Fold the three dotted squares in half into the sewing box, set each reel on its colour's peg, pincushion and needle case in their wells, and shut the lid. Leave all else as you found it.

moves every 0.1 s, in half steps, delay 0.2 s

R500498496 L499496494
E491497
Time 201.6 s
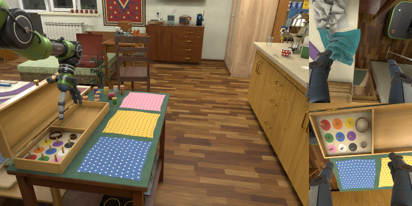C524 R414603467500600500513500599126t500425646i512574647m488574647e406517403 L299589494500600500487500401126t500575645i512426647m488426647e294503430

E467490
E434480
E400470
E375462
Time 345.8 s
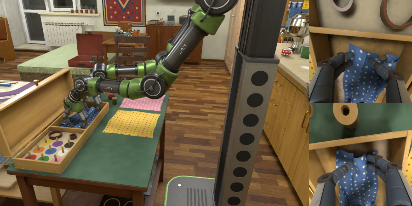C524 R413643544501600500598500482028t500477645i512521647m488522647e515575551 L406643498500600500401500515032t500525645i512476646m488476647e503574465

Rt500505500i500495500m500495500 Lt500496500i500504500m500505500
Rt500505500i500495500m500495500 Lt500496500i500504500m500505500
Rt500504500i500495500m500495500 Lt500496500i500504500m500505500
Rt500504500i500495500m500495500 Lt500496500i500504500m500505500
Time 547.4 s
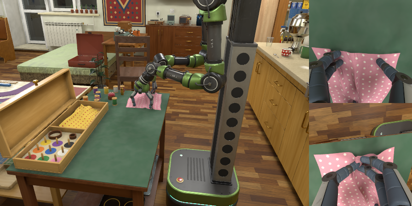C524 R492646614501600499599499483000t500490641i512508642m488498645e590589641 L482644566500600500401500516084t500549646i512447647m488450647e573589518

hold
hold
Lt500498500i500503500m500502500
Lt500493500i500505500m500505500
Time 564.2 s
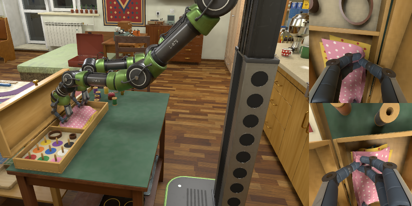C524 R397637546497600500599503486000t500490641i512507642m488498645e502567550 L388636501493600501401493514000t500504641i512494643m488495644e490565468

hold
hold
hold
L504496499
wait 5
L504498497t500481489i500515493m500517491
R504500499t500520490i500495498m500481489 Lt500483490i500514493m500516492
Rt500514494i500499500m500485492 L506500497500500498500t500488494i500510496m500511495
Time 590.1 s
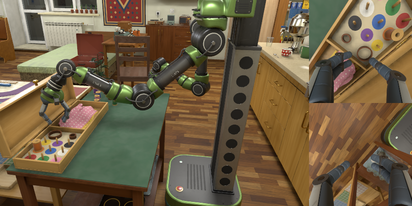C524 R499662672500600500557501418050t500466646i512532647m488533647e578633612 L396621478499600499411499454040t500529646i512472646m488472647e490605498

L549496627500522498500t500501500i500499500
L547496627500522498500
L543494626500522500500
L540496622502522500500
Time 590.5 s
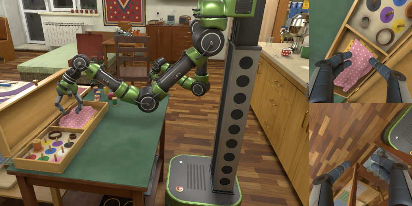C524 R499662672500600500557501418050t500466646i512532647m488533647e578633612 L405620499500600500406499466041t500530646i512472646m488471647e496610507

L536496620502522500500
L531498615502520498500
L525498612500520498500
L520498608500518498500
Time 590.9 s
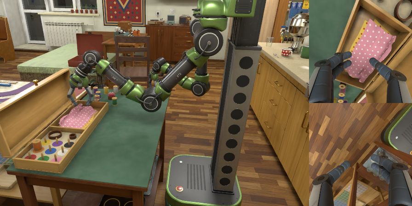C524 R499662672500600500557500418050t500466646i512532647m488533647e578633612 L411620520499600500402499478042t500530646i512471646m488471647e499613515

L518500609500520500500
L514498611502520500500
L513500617502520500500
L512500621502520500500
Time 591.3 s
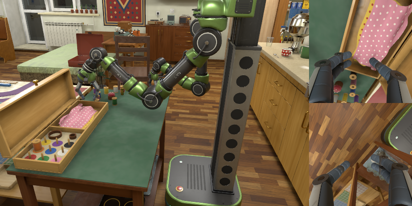C524 R499662672500600500557500418050t500466646i512532647m488533647e578633612 L414620539500600499401500489042t500530646i512471646m488471647e501612523

L512502625500522500500
L513502627500524502500
L511502628502524502500
L511504628502522500500
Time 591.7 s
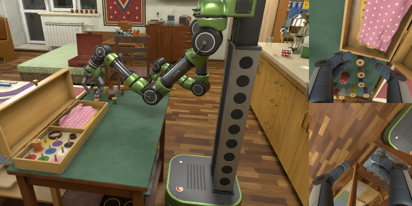C524 R499662672500600500557500418050t500466646i512532647m488533647e578633612 L416620560500600499400501501042t500530646i512471646m488471647e501610532

L508506626502522500500
L508506622500522500500
L507506618502522502500
L507506612502520502500
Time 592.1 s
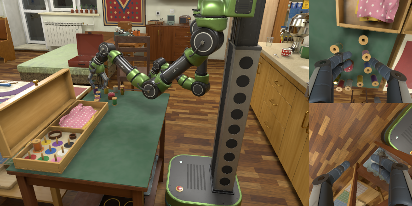C524 R499662672500600500557500418050t500466646i512532647m488533647e578633612 L417621579500600499401501513042t500530646i512471646m488471647e500606539

L508506606502518502500
L507508598500516500500
L505510588500514500500
L502510576502512500500
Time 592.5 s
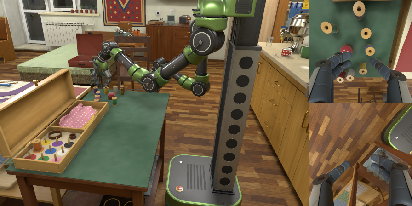C524 R499662672500600500557500418050t500466646i512532647m488533647e578633612 L418622599500600500403500525042t500530646i512471646m488471647e500601548

L503510566502510502500
L503512550502508502500
L503514540
L501524524
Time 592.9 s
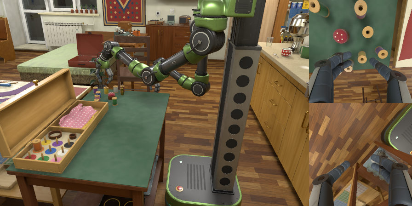C524 R499662672500600500557500418050t500466646i512532647m488533647e578633612 L419625614500600499406501533042t500530646i512471646m488471647e499593556

L500532516
L501540506500502500500
L500540502
L502540500
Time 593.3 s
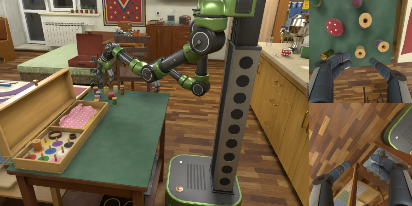C524 R499662672500600500557500418050t500466646i512532647m488533647e578633612 L419628619500600500406500534042t500530646i512471646m488471647e499592558

L502536500
L502532500
L502524500
L502514498
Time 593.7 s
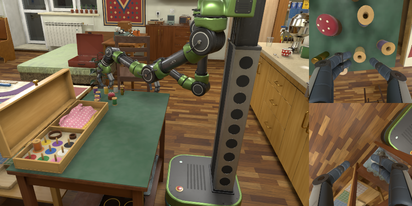C524 R499662672500600500557500418050t500466646i512532647m488533647e578633612 L418636619500600499406500535042t500530646i512471646m488471647e499593557

hold
hold
hold
hold
